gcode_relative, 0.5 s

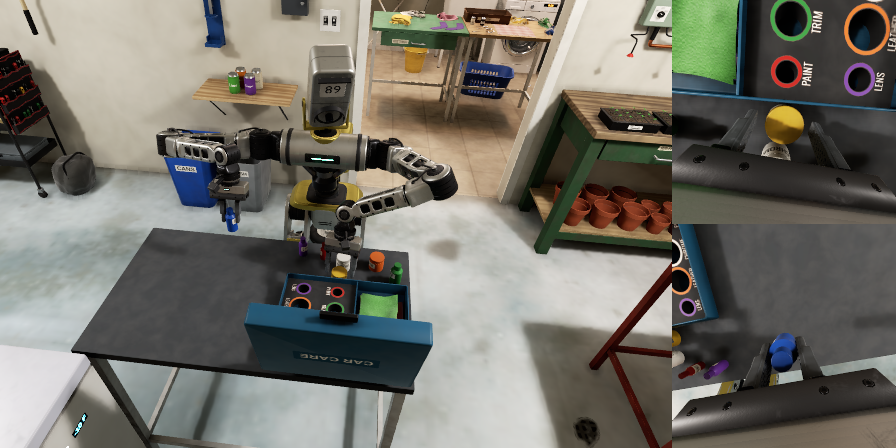R 316 -265 193, 26 0 -97, 2 -100 0, 33. L 366 94 54, 30 -4 -95, -14 -99 0, 72. Base. Camera 1285 140 1040, -76 -5 -65, -10 99 4

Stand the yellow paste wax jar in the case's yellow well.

T1 G91 G1 X0.0 Y0.0 Z0.0 A0.0 B0.0 C0.0 S29.0
T2 G91 G1 X-0.7 Y0.0 Z-10.8 A0.0 B0.0 C0.0 S69.1
